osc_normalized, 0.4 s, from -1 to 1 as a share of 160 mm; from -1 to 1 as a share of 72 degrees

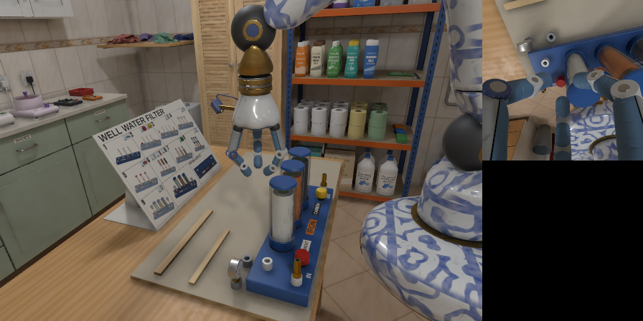R 439 105 1047, -1 -1 -100, -66 -75 1, 28, tips 0 -23 145, 19 11 145, -18 11 145. Base. Camera 259 619 1308, 35 -84 -41, -93 -37 -4

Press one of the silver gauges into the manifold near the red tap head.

[0.107, 0.476, -0.436, 0.001, 0.001, 0.381, 0.49, 0.000, 0.005, 0.006, 0.000, 0.000, 0.000, 0.000, 0.000, 0.000, 0.000, 0.000, 0.000]
